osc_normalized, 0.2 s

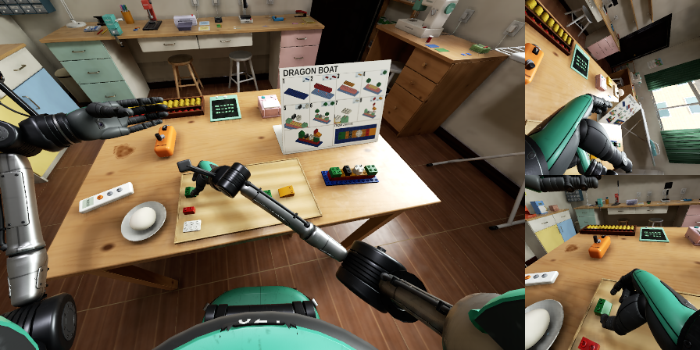R 460 201 51, -8 63 -77, 99 13 0, 25, tips 15 19 124, 15 75 125, 6 43 74, -10 40 66, -21 40 59. L 497 240 299, 0 -99 13, -93 5 37, 96, tips 15 12 123, 21 -106 124, 4 -106 125, -13 -107 122, -28 -104 102. Base. Head -2 44. Camera 141 -2 512, 61 -2 -79, -3 -100 1

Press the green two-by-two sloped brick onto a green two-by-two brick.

[-0.002, 0.028, -0.002, 0.000, 0.000, 0.000, 0.48, 0.000, 0.000, 0.000, 0.000, 0.000, 0.000, 0.000, 0.000, 0.000, 0.000, 0.000, 0.000, 0.000, 0.000, 0.000, 0.000, 0.000, 0.000, 0.000, 0.000, 0.000, -1.00, 0.000, 0.000, 0.000, 0.000, 0.000, 0.000, 0.000, 0.000, 0.000, 0.000, 0.000, 0.000, 0.000, 0.000, 0.000, 0.000, 0.000, 0.000, 0.000, 0.000]
